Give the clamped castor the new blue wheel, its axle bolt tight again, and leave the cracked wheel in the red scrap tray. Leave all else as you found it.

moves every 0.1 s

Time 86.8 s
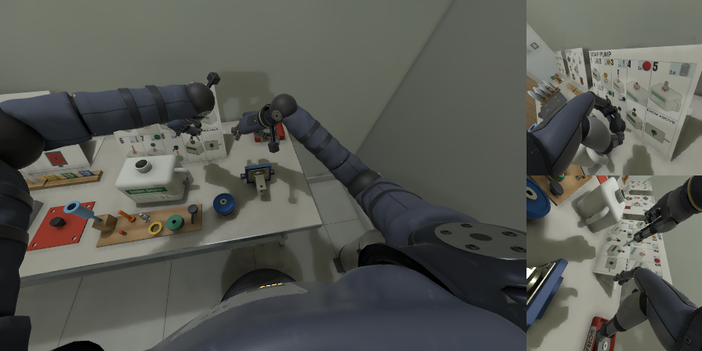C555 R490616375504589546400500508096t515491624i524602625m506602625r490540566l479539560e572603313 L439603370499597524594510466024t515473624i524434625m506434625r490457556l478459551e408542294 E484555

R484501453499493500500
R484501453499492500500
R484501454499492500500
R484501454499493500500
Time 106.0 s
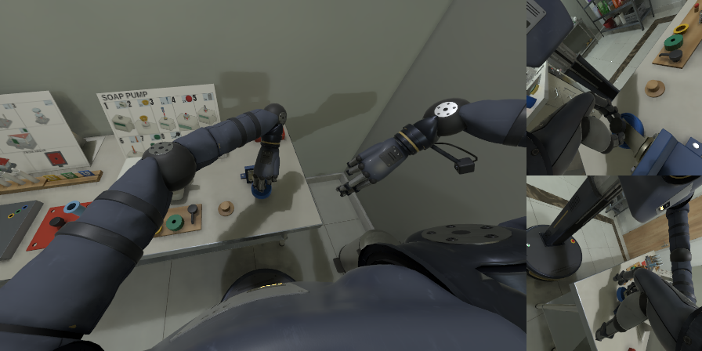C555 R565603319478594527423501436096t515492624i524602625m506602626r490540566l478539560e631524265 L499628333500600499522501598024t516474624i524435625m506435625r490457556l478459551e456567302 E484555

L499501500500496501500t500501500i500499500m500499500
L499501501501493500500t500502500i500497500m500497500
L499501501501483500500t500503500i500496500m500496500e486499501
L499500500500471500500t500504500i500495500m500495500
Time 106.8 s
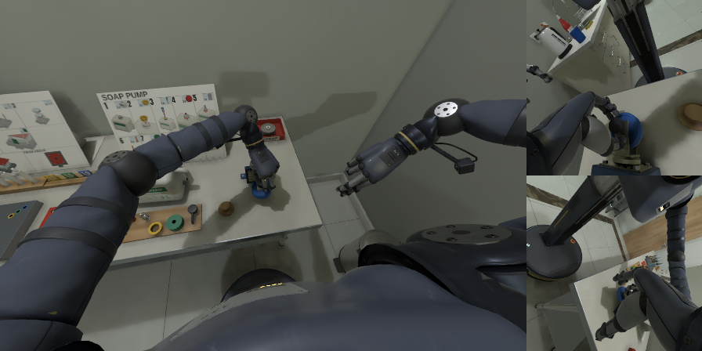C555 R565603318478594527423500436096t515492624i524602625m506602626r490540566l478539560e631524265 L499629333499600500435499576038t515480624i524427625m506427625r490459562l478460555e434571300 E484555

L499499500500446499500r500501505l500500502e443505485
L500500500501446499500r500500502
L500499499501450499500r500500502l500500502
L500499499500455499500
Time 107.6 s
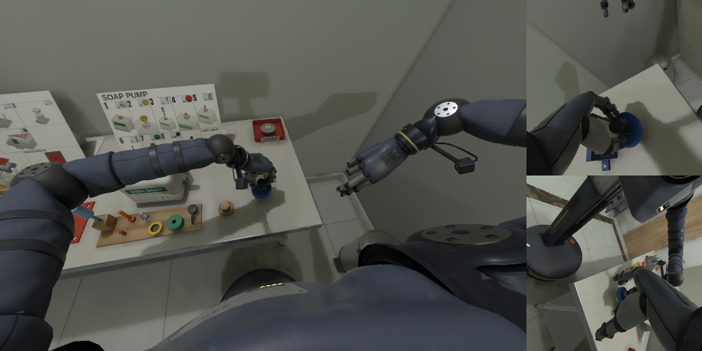C555 R565603319478594527423501436096t515492624i524602625m506602626r490540566l478539560e631524265 L499629333499600500411499454038t515480624i524427625m506427625r490460566l479461559e405569291 E484555

L500500500500461499500
L500500500500459500500
L501500500500455500500
L500500501501449500500
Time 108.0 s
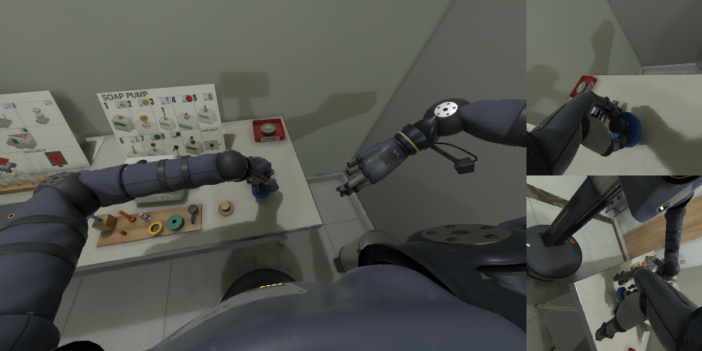C555 R565603319478594527423501436096t515492624i524602625m506602626r490540566l478539560e631524265 L499629333500600499457500410038t515480624i524427625m506427625r490460566l479461559e408576291 E484555

L500500501501446501500
L501500500500445501500e546519510
L501500500500445501500
L500500499500445501500e552509509
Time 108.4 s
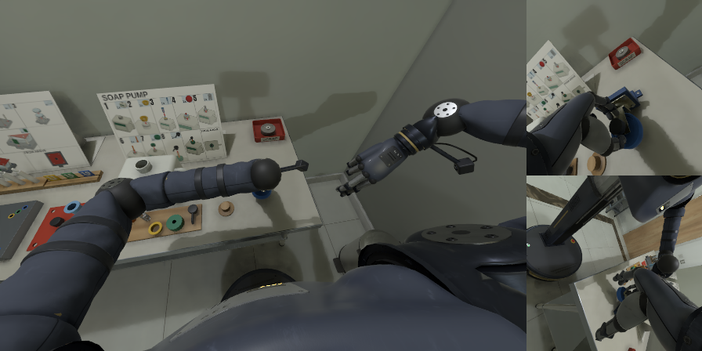C555 R565603319478594527423501436096t515492624i524602625m506602626r490540566l478539560e631524265 L499629333501600500527500404038t515480624i524427625m506427625r490460566l479461559e426585294 E484555

L500501499499446501500e548490514
L500500499499447501500e544465520
L500499500499455502500e536457518
L499498500499466502500e528465512
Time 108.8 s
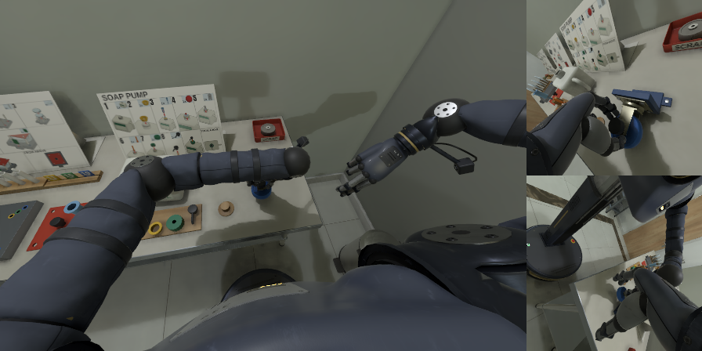C555 R565603318478594527423501436096t515492624i524602625m506602626r490540566l478539560e631524265 L499629333500600501588500453038t515480624i524427625m506427625r490460566l479461559e443575300 E484555

L499499499499479501500e517480506
L499499499500491500500
hold
L500500500499500500500
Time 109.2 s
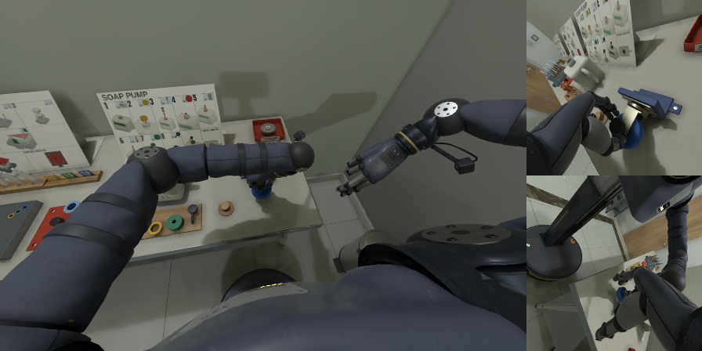C555 R565603319478594527423501436096t515492624i524602625m506602626r490540566l478539560e631524265 L499628333500600501594500465038t515480624i524427625m506427625r490460566l479461559e447570302 E484555

hold
Li500501500m500501500
Lt500496500i500505500m500505500
L499500500500501500500m500505500
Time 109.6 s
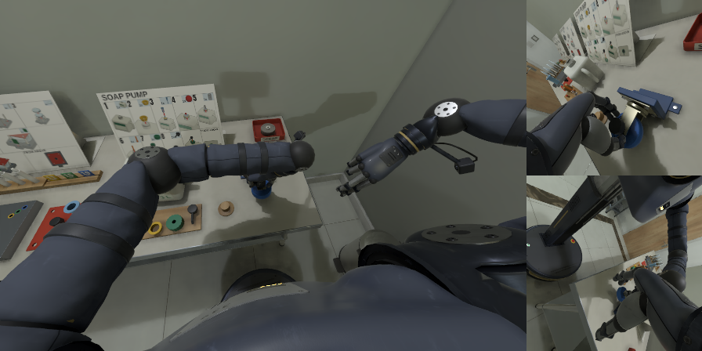C555 R565603319478594527423501436096t515492624i524602625m506602626r490540566l478539560e631524265 L499628333500600500594500465033t515478624i524429625m506429625r490460566l479461559e448570302 E484555

Lt500496500i500505500m500505500
L500500500500502500500t500496500i500505500m500505500
L500500500500503500500t500501500i500505500m500505500
L500500500500503500500i500503500m500501500
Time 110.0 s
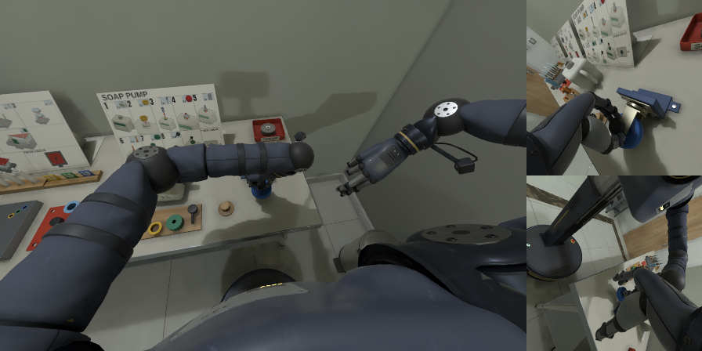C555 R565603319478594527423501436096t515492624i524602625m506602626r490540566l478539560e631524265 L499628333500600500593500462027t515476624i524434626m506434626r490460566l479461559e447569302 E484555

L500500499500511500500t500494499i500503499m500503499r500500499
L500500499500523500500t501486497i499505498m500505497r500500497l500500498e484499500
L500500500500536500500t501482496i499508498m499508497e472508497
L500500500500547499500i499508498r500500497l501500497e461515493
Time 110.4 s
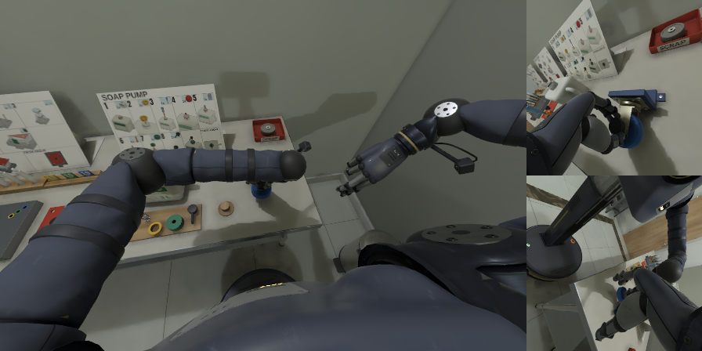C555 R565603318478594527423500436096t515492624i524602625m506602626r490540566l478539560e631524265 L499629333499600500576500434025t516474624i524434625m506434625r490460564l479460558e440570301 E484555

L500500500500553499500i499509498m500509497r500500497e454509491
L499500500500554500500l501500498e452500490
L500500500500554500500r500500497l500500498
L500500500500554500500
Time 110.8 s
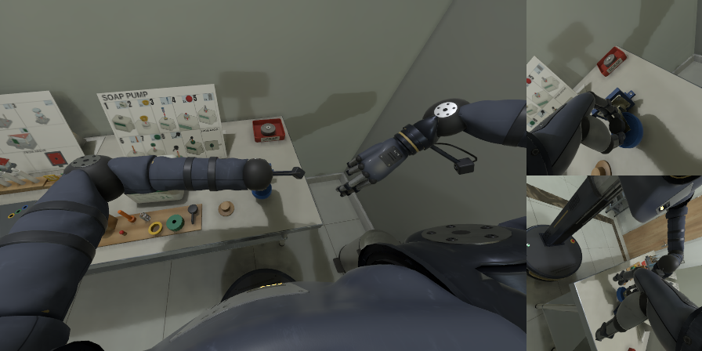C555 R565603319478594527423501436096t515492624i524602625m506602626r490540566l478539560e631524265 L499629333499600500495500400024t516474624i524435625m506435625r491460560l479460555e421571297 E484555

L500500500500554499500t500483495r499500497l500500498e460480489
L499500499499553499500
L499500499499548499500r500499498l500499498
L500500500499539499500e491476499
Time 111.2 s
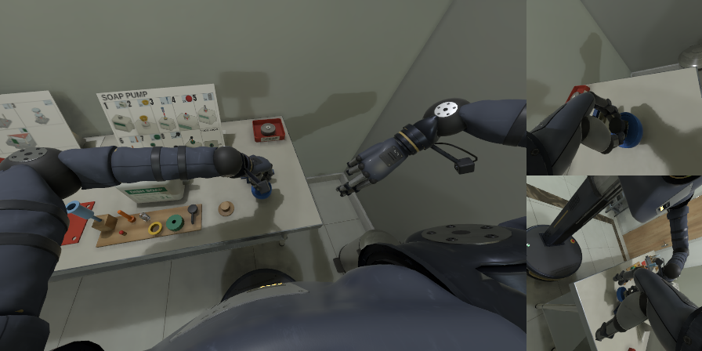C555 R565603318478594527423500436096t515492624i524602625m506602626r490540566l478539560e631524265 L499629333499600500434499425024t516473624i524434626m506435625r490460558l479460553e407562293 E484555

L500500499499533500500
L499500500500532500500t500484496r499499499l500499499
L499500500500531499500
L499500500499530500500e503514500
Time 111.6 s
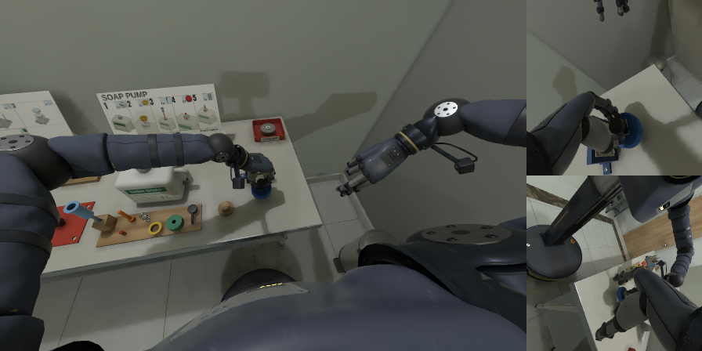C555 R565603318478594527423501436096t515492624i524602625m506602626r490540566l478539560e631524265 L499629333500600501405500470024t516474624i524434626m506434625r490459557l478459552e407556294 E484555

L500500500499530500500r500498499e506530499
L500500500500534500500e511541498
L499500500500541500500e523540502
L499500500499547500500
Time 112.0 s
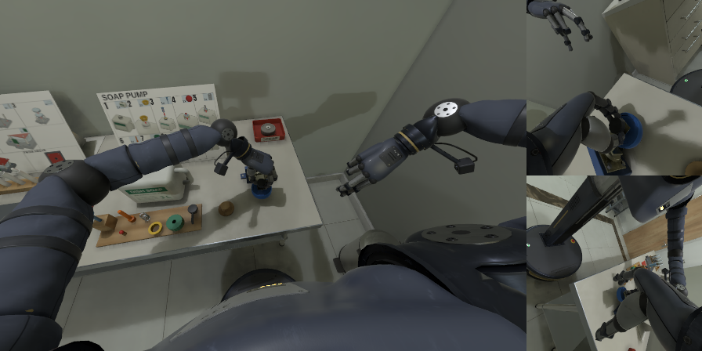C555 R565603318478594527423501436096t515492624i524602625m506602626r490540566l478539560e631524265 L499629333500600500403500525024t516473624i524434626m506434625r490457556l478459551e413571294 E484555

L500500500500551500500
L500500500500554500500
L499500500500555500500e557490515
L500500500500555500500
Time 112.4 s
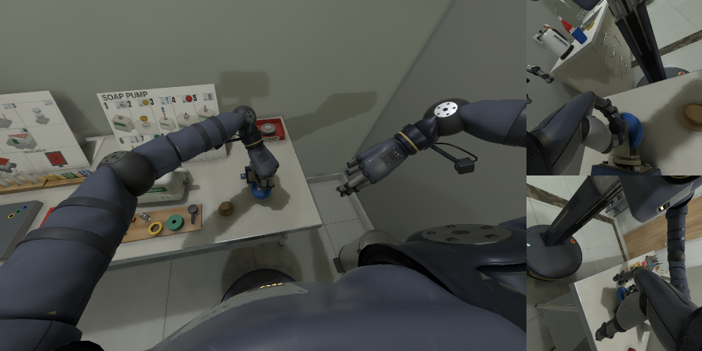C555 R565603318478594527423501436096t515492624i524602625m506602626r490540566l478539560e631524265 L499629333501600500451501587024t516474624i524435626m506434625r490457556l478459551e434572300 E484555

L500500500501555501500
L500500500501551501500
L500500500500540501500
L499499500500526501500e521491500
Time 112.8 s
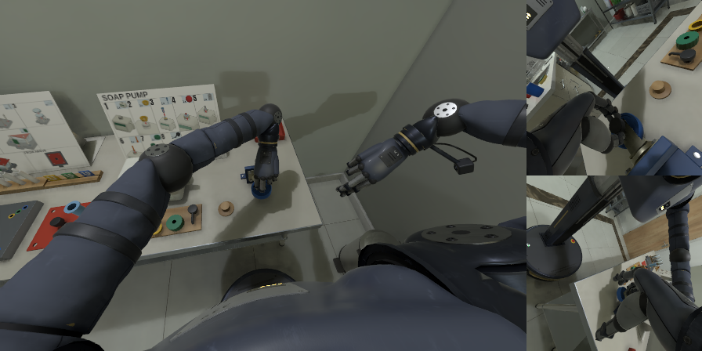C555 R565603318478594527423501436096t515492624i524602625m506602626r490540566l478539560e631524265 L499629333501600499515501599024t516474624i524435626m507435625r490457556l478459551e454568302 E484555

L499499500501513501500
hold
hold
hold
hold
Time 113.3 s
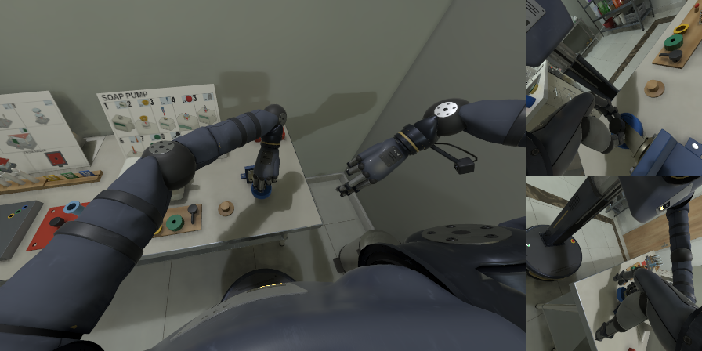C555 R565603318478594527423501436096t515492624i524602625m506602626r490540566l478539560e631524265 L499629333500600500521500598024t516474624i524435626m507435625r490457556l478459551e456566302 E484555

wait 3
Lt500489497i499506498m500505498
L499499500500499500500t500497500i500501500m500501500
L499499500500497500500t500501500i500499500m500499500
L499499500500493500500t500502500i500498500m500498500
L499500500500483500500t500503500i500496500m500497500
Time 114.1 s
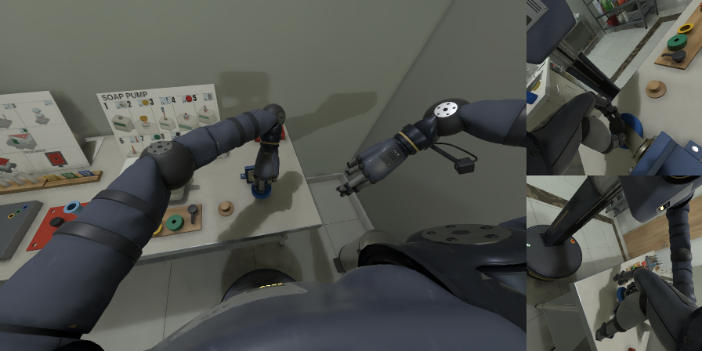C555 R565603319478594527423501436096t515492624i524602625m506602626r490540566l478539560e631524265 L499628333500600500516500599028t515476625i524433626m507433626r490457556l478459551e455566302 E484555

L499500500500472500500t500505500i500493500m500494500r500500501l500500501
L500500500500460500500t500504500r500503503
L500500500501450499500t500502500r500502506l501502505e450510498
L499500500501446499500r500500505l500501503
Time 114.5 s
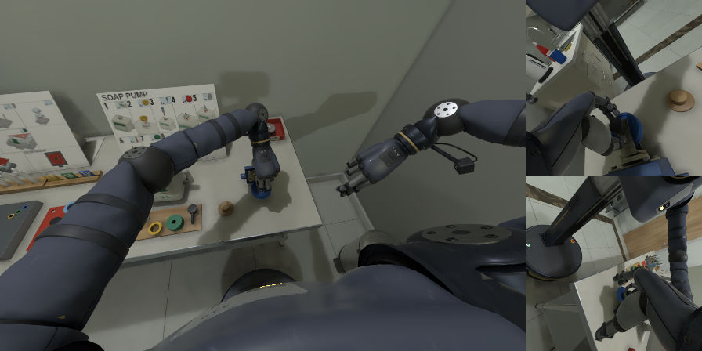C555 R565603318478594527423500436096t515492624i524602625m506602626r490540566l478539560e631524265 L499629333499600500460499592038t515480625i524426626m507427626r490459559l478459553e440570301 E484555

L499500499500445499500i499500500r500500503l501503504e441508489
L499500499500445499500r500500502l501502503
L500499499500447499500r500500502l501501503
L500499499500451499500r500500502
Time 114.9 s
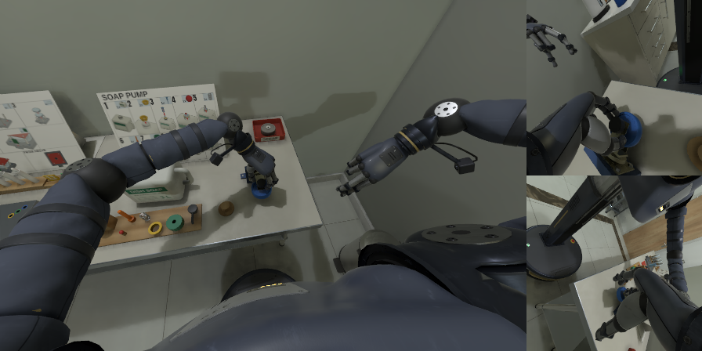C555 R565603318478594527423500436096t515492624i524602625m506602626r490540566l478539560e631524265 L499628333499600500406499534038t515480625i523426626m507427626r490459563l479462558e417573296 E484555

L500500499500455499500r500500502e468492488
L500500500501459500500l500500501
L501500499501462500500r500501501e483492493
L501500499500463499500r500501501
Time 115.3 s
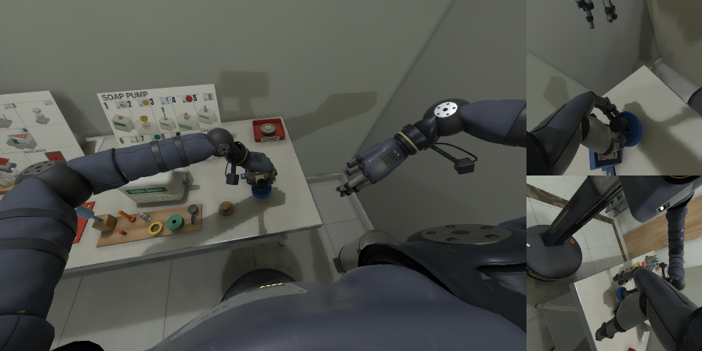C555 R565603319478594527423501436096t515492624i524602625m506602626r490540566l478539560e631524265 L499629333499600500402499479038t515480625i523426626m507427626r490459565l479462559e406569292 E484555

L500500499500463499500l500499501
L500500500500461500500
L500501500500460500500
L501500500500455500500
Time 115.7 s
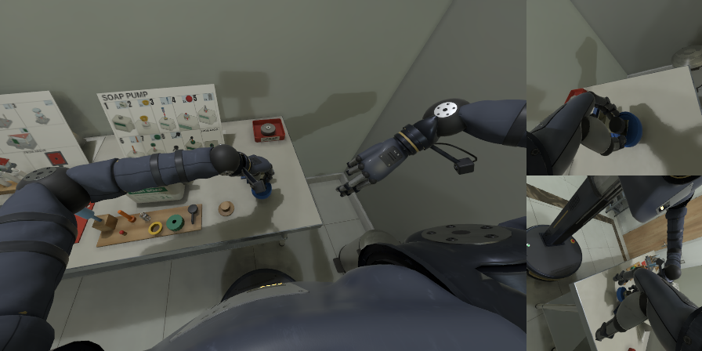C555 R565603319478594527423501436096t515492624i524602625m506602626r490540566l478539560e631524265 L499629333500600499429499430038t515480625i523426626m507427626r490460566l479461560e406573290 E484555

L501500501500449500500
L501500501501446501500
L500500500500445501500e545519510
L500500500500445501500
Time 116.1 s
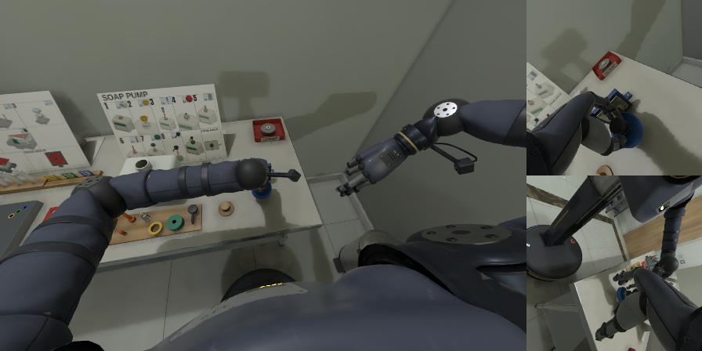C555 R565603319478594527423501436096t515492624i524602625m506602626r490540566l478539560e631524265 L499629333501600500506500400038t515480625i523426626m507427626r490460566l479461560e420583293 E484555

L500500500500445501500e552509510
L500501498499445501500e550491514
L500500499499446502500e546467519
L500499500499454502500e538458518
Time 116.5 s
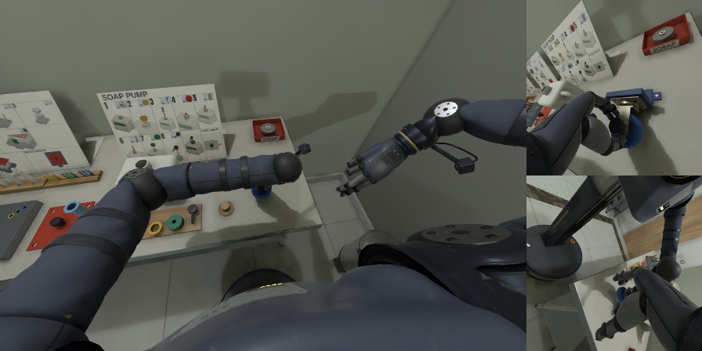C555 R565603319478594527423501436096t515492624i524602625m506602626r490540566l478539560e631524265 L499629333501600500577499436038t515480625i523426626m507427626r490460566l479461560e440579299 E484555

L500498500499466501500e527467511
L499499499499480501500e516482505
L499499499
hold
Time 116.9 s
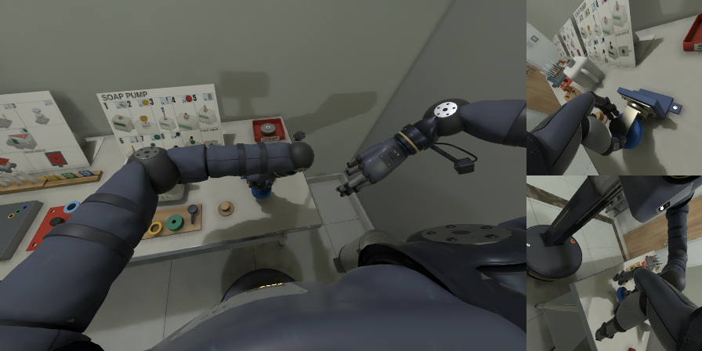C555 R565603318478594527423501436096t515492624i524602625m506602626r490540566l478539560e631524265 L499628333500600500594500465038t515480625i523426626m507427626r490460566l479461560e447570302 E484555

L500499500500500500500
L500500500
Lt500498500i500503500m500503500
Lt500494500i500507500m500506500
hold
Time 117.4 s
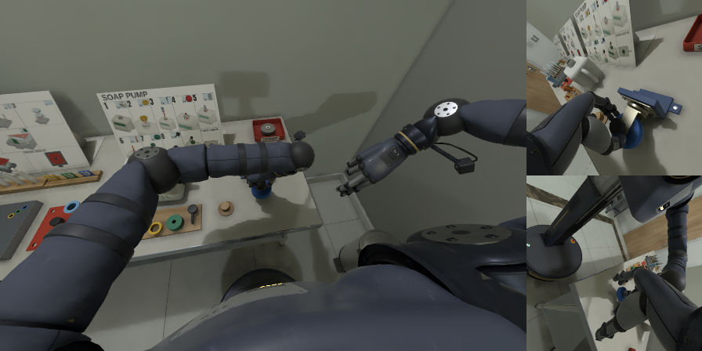C555 R565603318478594527423501436096t515492624i524602625m506602626r490540566l478539560e631524265 L499628333500600500594500465033t515478625i523429626m507429626r490460566l479461560e447570302 E484555

L499500500500501500500t500495500i500507500m500506500
L500500500500502500500t499500500i500507500m500506500
L500500500500503500500i500507499m500506499
L500500500500504500500t500494499i500504499m500503499
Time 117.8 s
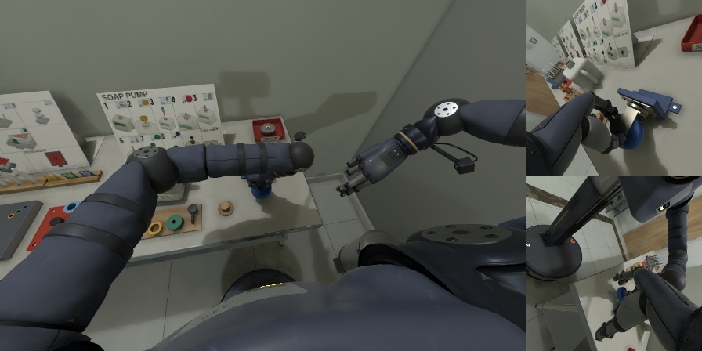C555 R565603319478594527423501436096t515492624i524602625m506602626r490540566l478539560e631524265 L499628333500600500593501462027t515477625i524435626m507435626r490460566l479461560e447570302 E484555

L500500499499513500500t501486497i499505498m500504498r500499498l500500498
L501500499499524500500t502479495i499507498m499506497r500500497l501500497e484499500
L500501500500537499500t501480494i499509497m499508496e471507497
L500501500500548499500t501481495i499511497m499509497r500500497l501499497e460516492
